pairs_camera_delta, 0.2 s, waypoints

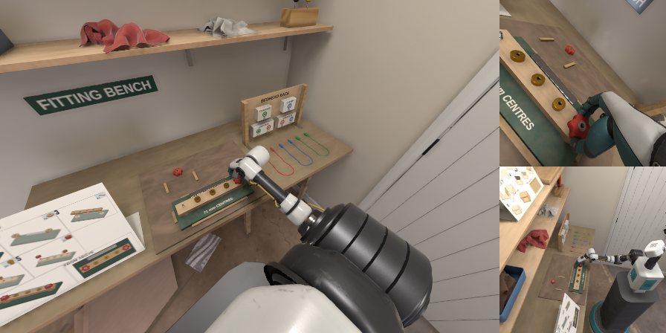R -57 58 806, 0 69 73, -74 -48 46, 43, tips 15 16 124, 24 74 125, 6 74 125, -10 41 65, -22 40 59. Base. Head -42 46. Camera 699, 0 -69 -72

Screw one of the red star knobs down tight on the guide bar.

position x=+1 y=+0 z=+0 rotation rx=+0.0 ry=+1.7 rz=+1.8 grip=-18 thumb thumb_x=+3 thumb_y=+37 thumb_z=-11 index index_x=-2 index_y=-17 index_z=-4 middle middle_x=+0 middle_y=-16 middle_z=-5 ring ring_x=+0 ring_y=+0 ring_z=-3 little little_x=+1 little_y=+0 little_z=-3 | base forward=+0 left=+0 turn_left=+0.0
